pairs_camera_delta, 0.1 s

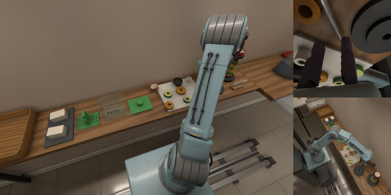R 364 -132 771, -2 66 75, 90 35 -28, 26. Base. Camera 573, 0 -63 -78

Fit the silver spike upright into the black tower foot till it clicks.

position x=+1 y=+3 z=+7
